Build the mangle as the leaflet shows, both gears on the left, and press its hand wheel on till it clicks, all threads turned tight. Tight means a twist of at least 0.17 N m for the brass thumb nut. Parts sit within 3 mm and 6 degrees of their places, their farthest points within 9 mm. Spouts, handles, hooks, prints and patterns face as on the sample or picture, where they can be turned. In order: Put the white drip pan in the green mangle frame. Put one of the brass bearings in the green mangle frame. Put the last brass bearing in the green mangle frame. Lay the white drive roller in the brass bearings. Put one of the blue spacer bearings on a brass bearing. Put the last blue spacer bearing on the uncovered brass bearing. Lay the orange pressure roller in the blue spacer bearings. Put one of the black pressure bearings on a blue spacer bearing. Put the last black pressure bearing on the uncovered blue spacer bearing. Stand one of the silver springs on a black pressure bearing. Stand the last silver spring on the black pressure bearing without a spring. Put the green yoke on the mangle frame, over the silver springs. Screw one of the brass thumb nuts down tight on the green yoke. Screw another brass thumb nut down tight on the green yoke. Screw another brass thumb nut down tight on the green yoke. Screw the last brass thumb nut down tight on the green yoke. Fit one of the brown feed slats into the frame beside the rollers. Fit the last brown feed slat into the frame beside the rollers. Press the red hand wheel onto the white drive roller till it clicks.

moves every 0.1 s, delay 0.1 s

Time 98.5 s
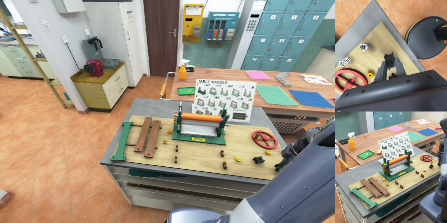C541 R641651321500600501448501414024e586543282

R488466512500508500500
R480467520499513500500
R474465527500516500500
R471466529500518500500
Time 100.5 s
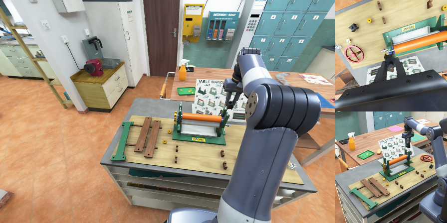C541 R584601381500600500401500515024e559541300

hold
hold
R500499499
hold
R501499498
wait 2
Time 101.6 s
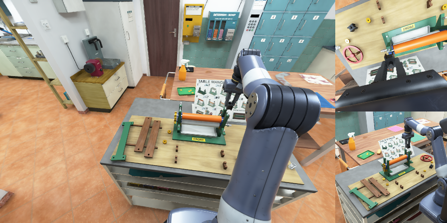C541 R584602382499600501401499515024e559541300

R500516499
R500524499
R500532499
R500532499
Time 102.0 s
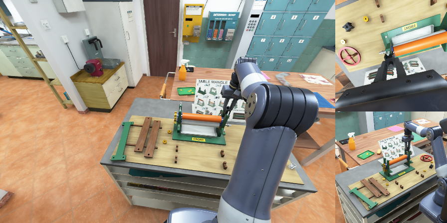C541 R584611382499600501401499515024e560542301

R500527499
R500519499
R500513498
hold
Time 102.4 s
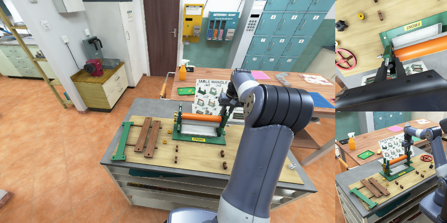C541 R584622382499600501401499515024e560543303

R500501499
hold
hold
R500500499500500500510
R500500499500500500509
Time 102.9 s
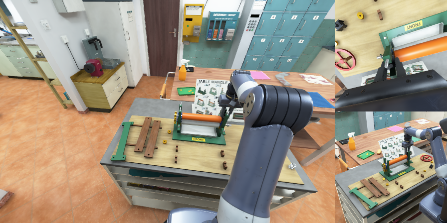C541 R584623382499600501401499515024e560543303

hold
hold
R500493499
R500483499
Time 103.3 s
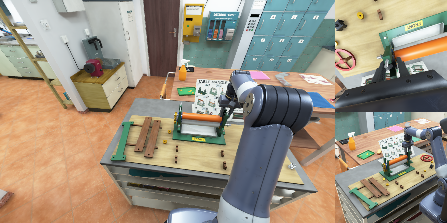C541 R584623382499600501401499515033e560543303

R500473499
R501466499
R503465495500502500507
R508466490500506500500
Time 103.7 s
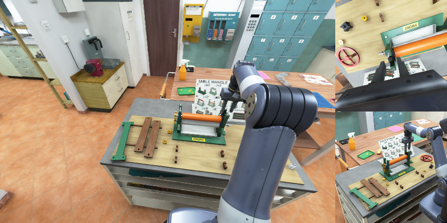C541 R584611382500600501401499515033e560542301

R516478480500513500500
R527495468500522500500
R533507460500527500500
R534510459500528500500
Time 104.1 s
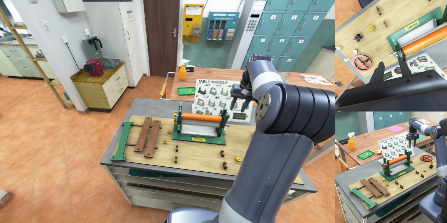C541 R593605371500600501408499539040e561538294

R534515460500529500500
R532522462500529500500
R530528465500528500500
R528532466500528499500
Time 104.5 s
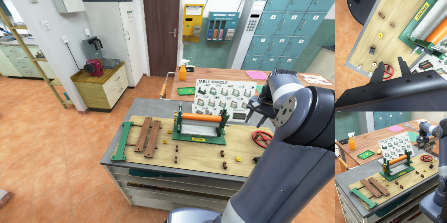C541 R607613354499600501433499574040e563535285

R527534468499528499500
R526534468499528500500
R525537470500526500500
R521540475500522500500
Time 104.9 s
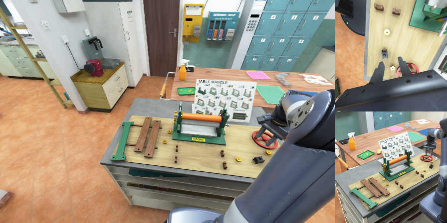C541 R619628340500600501470499595040e568535281

R514537483500514500500
R506531492500507499500
R501519498
hold
